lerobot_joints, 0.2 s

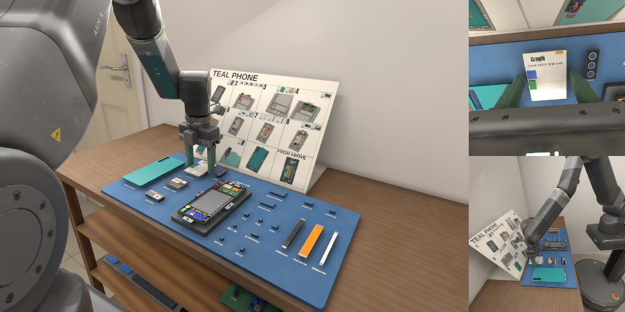R joints -25 58 75 0 47 31, 603 186 29, 0 0 -100, -10 -99 0, 68. Torso joints 487. Camera 44 -223 384, 80 43 -43, 48 -88 1
{"j1.pos": -25.5, "j2.pos": 58.4, "j3.pos": 74.7, "j4.pos": 0.0, "j5.pos": 46.9, "j6.pos": 31.2, "grip.pos": 62, "t1.pos": 487.1}

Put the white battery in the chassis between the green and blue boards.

{"j1.pos": -25.5, "j2.pos": 58.3, "j3.pos": 74.8, "j4.pos": 0.0, "j5.pos": 46.9, "j6.pos": 31.3, "grip.pos": 49, "t1.pos": 487.1}
